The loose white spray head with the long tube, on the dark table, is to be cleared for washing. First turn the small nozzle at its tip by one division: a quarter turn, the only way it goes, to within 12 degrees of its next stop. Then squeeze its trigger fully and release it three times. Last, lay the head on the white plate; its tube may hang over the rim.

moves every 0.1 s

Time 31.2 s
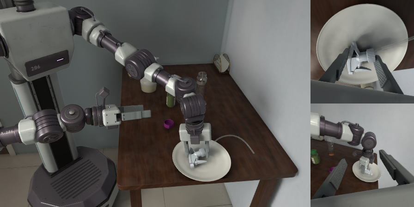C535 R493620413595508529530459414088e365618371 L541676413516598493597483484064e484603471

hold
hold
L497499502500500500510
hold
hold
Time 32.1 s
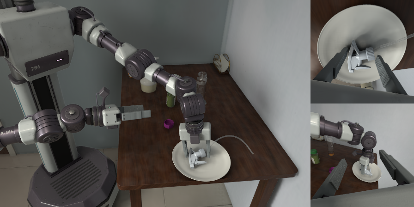C535 R493620413595508529530459414088e365618371 L541674413516598493597483484074e484604471

L496459502
L495452503500500500515
L495448504
L494451504e502483495
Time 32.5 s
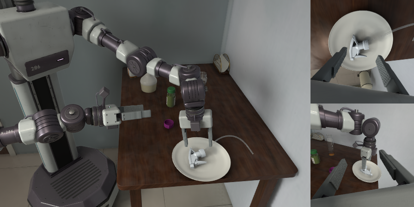C535 R493619413595508529530459414088e365618371 L540658413517598493597482484082e486600472

L494460503e501485495
L494473502
L495486502
hold
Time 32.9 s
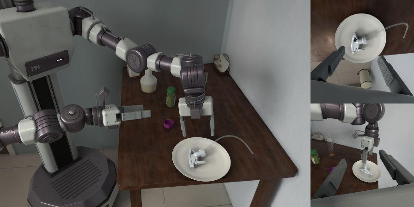C535 R493620413595508529530459414088e365618371 L539647414516598493597483484089e486596470

hold
L498499502
hold
hold
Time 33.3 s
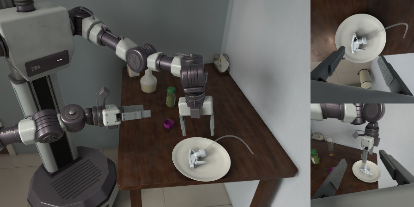C535 R493620413595508529530459414088e365618371 L539647414516598493597483484089e486596470

hold
hold
hold
hold
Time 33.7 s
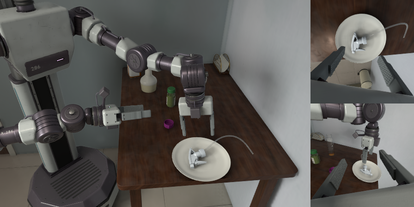C535 R493620413595508529530459414088e365618371 L539647414516598493597483484089e486596470

done
